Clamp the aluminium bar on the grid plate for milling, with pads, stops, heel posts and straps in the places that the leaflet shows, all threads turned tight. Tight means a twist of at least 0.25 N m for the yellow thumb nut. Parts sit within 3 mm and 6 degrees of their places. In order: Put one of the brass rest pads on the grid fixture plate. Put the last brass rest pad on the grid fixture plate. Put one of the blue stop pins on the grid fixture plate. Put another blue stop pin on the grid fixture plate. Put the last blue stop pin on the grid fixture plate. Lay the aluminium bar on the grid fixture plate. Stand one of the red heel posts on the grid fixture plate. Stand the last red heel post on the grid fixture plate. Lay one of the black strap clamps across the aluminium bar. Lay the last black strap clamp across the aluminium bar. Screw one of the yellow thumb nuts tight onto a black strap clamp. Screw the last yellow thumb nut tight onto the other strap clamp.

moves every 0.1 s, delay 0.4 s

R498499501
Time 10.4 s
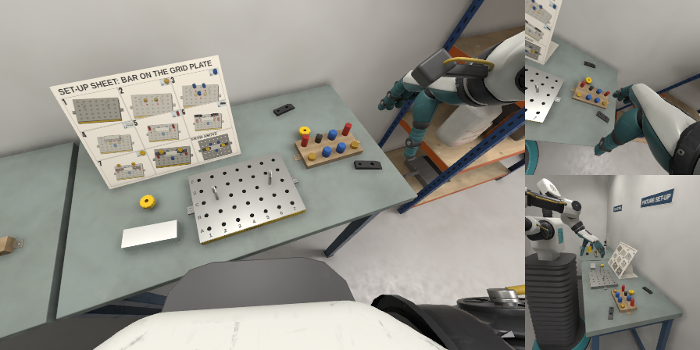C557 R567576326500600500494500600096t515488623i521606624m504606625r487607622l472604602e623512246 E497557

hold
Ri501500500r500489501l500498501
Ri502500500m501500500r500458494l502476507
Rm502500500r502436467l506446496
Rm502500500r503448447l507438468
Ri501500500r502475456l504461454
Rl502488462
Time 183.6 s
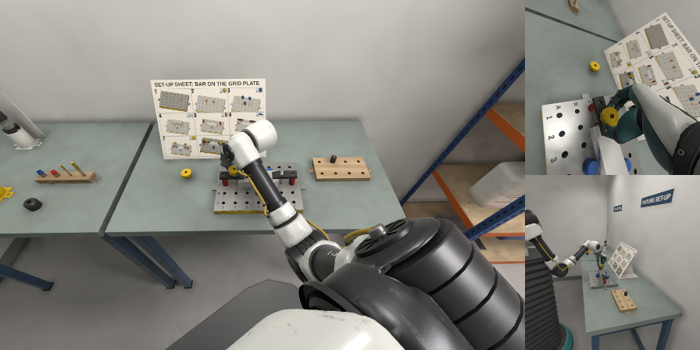C550 R482644376500600500426500568031t515524624i524570625m506570625r490541564l479539558e533628296 E465550

hold
R500498499500508500500t504531489r500501497l500501498
R500498499500521500500
R500498499500532500500
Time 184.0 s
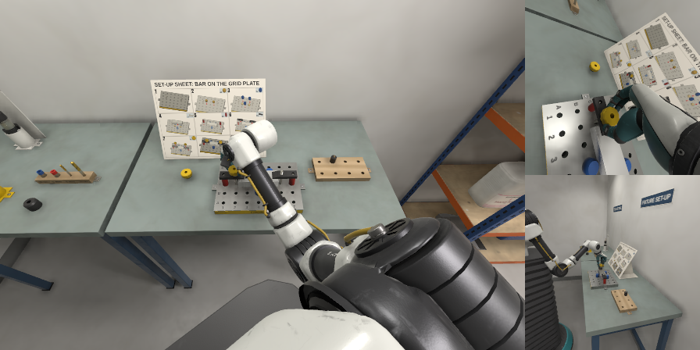C550 R482644376500600500426500568030t514524624i523569625m505569625r491540561l479539555e533628296 E465550

R499498499501536499500t505530490i498485496m500487495r499501499l500501499
R500498499501535499500
R500498499501532499500t507529490r499501499l500501499
R500498500500531500500t508528491i498486496r500501499l500501499
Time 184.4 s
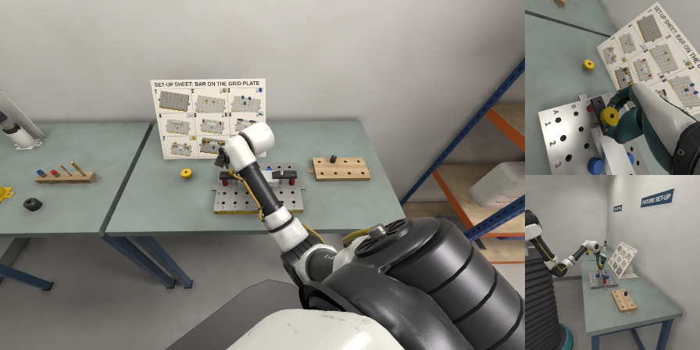C550 R482644376500600500439500579030t514524624i524569625m506569625r491541558l479540552e530629294 E465550

R500498500500530499500
R501498499500526499500t510527491r500501499
R501498499500519499500
R501498499500513500500
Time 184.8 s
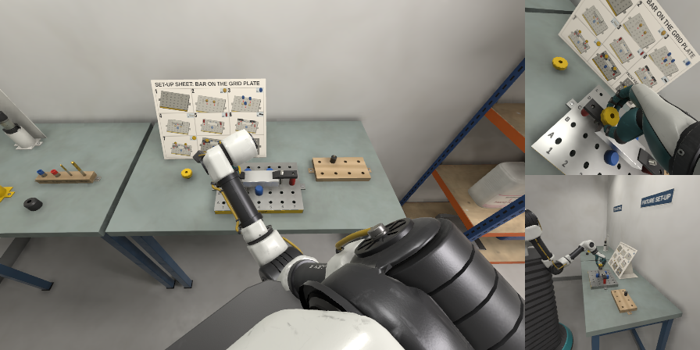C550 R482644376500600500481500598030t512525624i524569625m506570625r490542557l478541551e519629287 E465550

R501498499500511500500t512527492i497487497m499488496
R501498499500510500500t513527492
R501498499500511499500t514527492
R501498499500511499500
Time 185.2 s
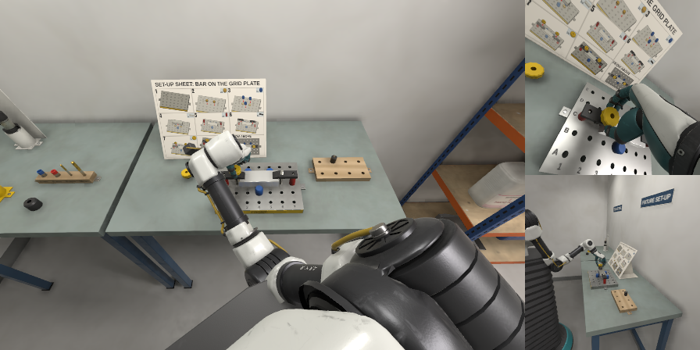C550 R482644376500600500511500599030t510524624i525568625m506570625r490543556l478542551e511627285 E465550

R500498499500511499500t515526492
R500498499500510500500
R500498499500497500500t516526492i497488496m500489496
R500498499500494500500
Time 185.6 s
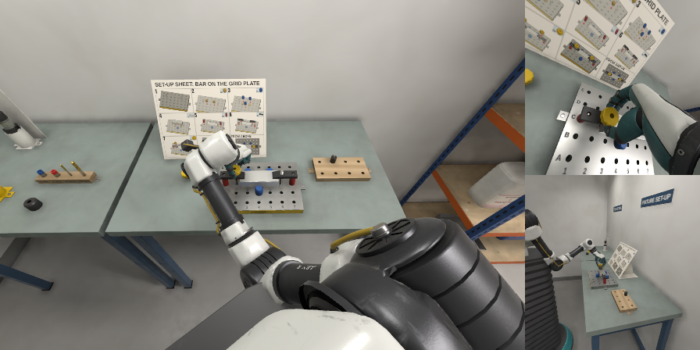C550 R482644376500600500524500597030t510524624i525569625m506569625r490543556l478542551e509626286 E465550

hold
hold
R499498499
Rt509516496i498492498m499494498
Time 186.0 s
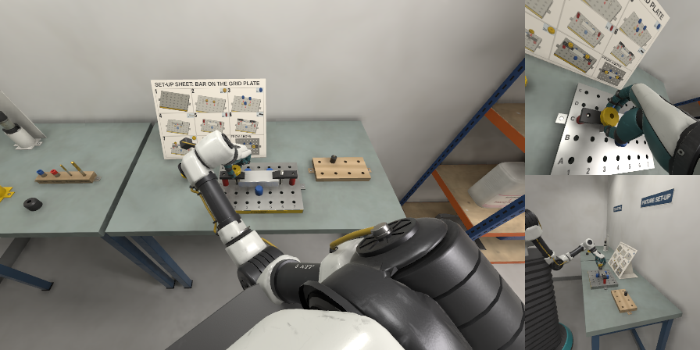C550 R482644376501600500527500596030t512524624i525569625m506569625r490543556l478542551e508626286 E465550

R499497499t502503500i500499500m500499500
Rt500498500i500502500m500502500
Rt501496500i500504500m500504500
Rt502492500i500508500m500508500r500499501l500499501
Rt503489500i499510500m500510500r500497503
R498494499500499500500t502493500i499507500m500507500r500498506l501498505
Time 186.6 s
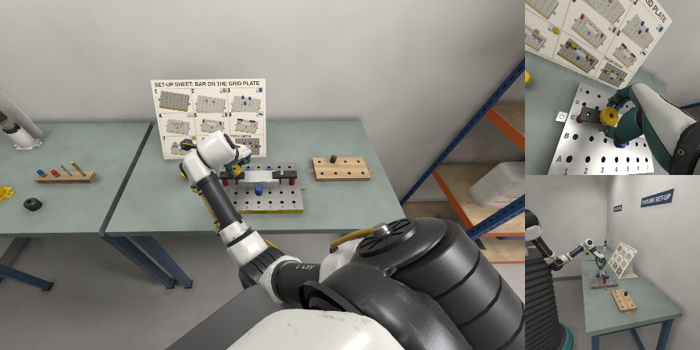C550 R482644376500600500526500597032t512522624i525570625m506570625r490543556l478542551e508626286 E465550

R494486500500495500500t501497500l501499504
R483482503500489500500t501501500r500500503l501499506
R466489508500479500500r500500502
R451499512500470500500r500500502l500499504
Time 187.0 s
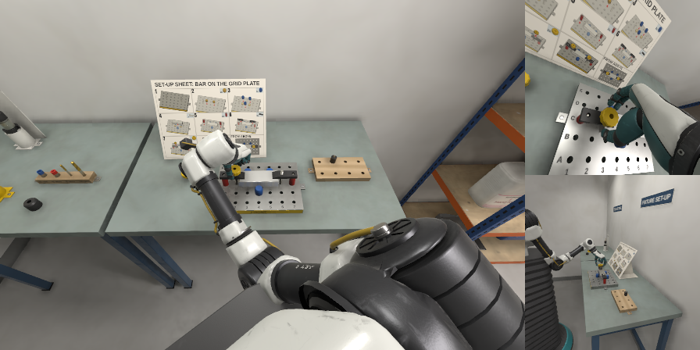C550 R482644376500600500527500596051t514513624i525579625m506579625r490541558l478541552e508626286 E465550

R445508514500465500500r500500502l500500502
R444513515500464501500r500500502l500500501
R445516515500464501500r500500502
R446518514501465501500r500500502
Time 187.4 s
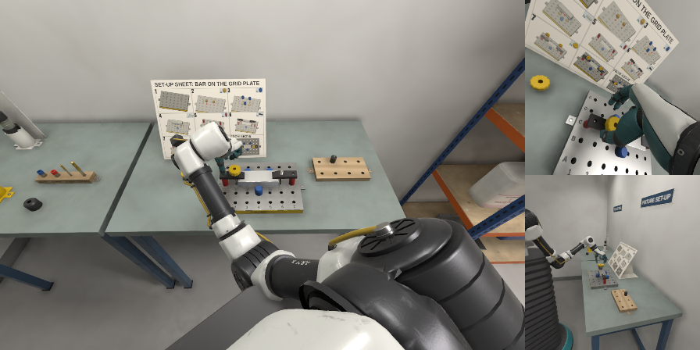C550 R473639379500600500507500600053t515513624i524580625m506580625r490540563l479539558e504623288 E465550

R450518513501467501500
R456518511501471502500
R466516509500478502500
R477513505500486501500
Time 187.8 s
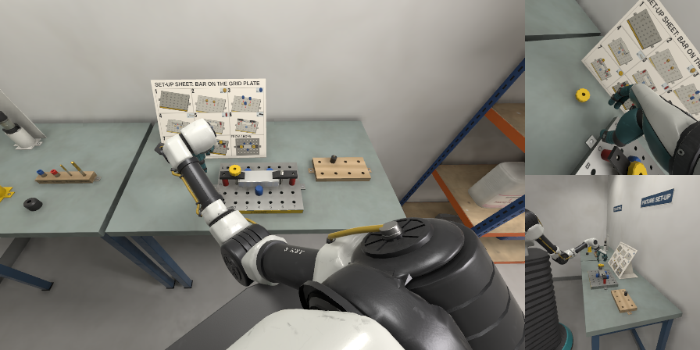C550 R453644384501600499464501593052t515513624i524580625m506581625r490540565l478539559e499618295 E465550

R489509502
R497506499501498501500
R500503499
hold
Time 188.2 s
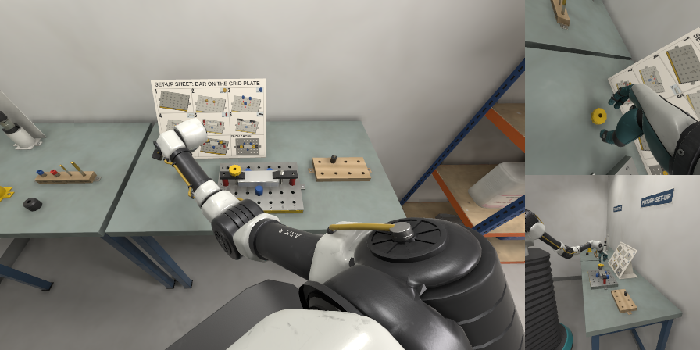C550 R435653389500600499430501571052t515513624i524580625m506581625r490540566l479539559e494608304 E465550

R500499499
hold
hold
hold
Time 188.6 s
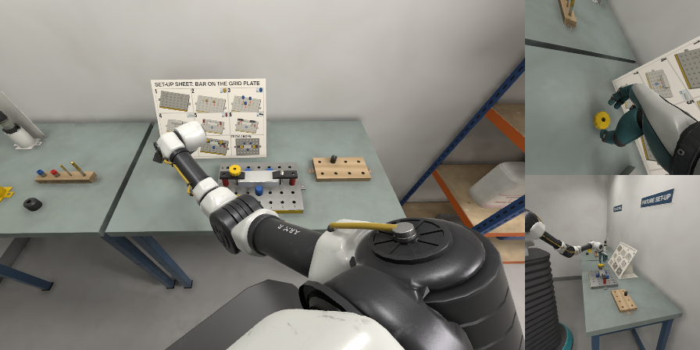C550 R433655389500600500427500569052t515513624i524580625m506581625r490540566l479539559e494606306 E465550

hold
hold
R500498498
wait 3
R500508498
R501517498500499499500
R501522498
R500516499
R500509499
hold
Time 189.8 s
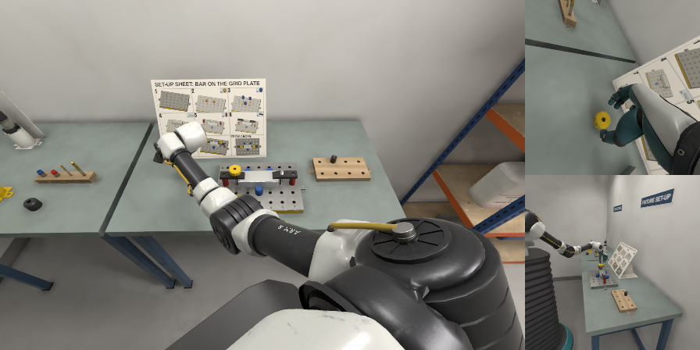C550 R433656389499600500427499569052t515513624i524580625m506581625r490540566l479539559e494606306 E465550

hold
R500498498
hold
Rt500512500i500488500m500488500
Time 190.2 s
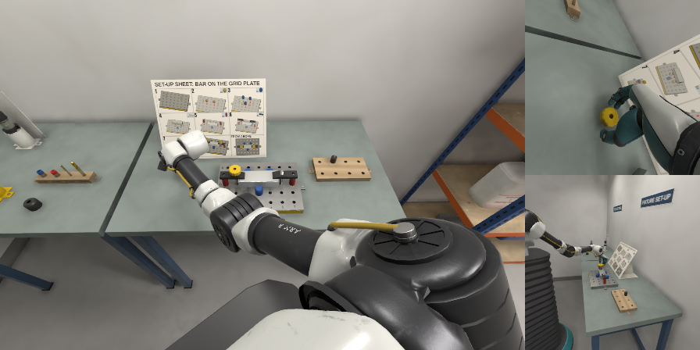C550 R433664389500600500427501568052t515513624i524580625m506581625r490540566l479539559e494606307 E465550

hold
Rt500512500i499488500m500488500
Rt500501500m500495500
Rt500505499i499497499m500498499r500500499
Rt501514496i499494498m500495497r500500497l500500497
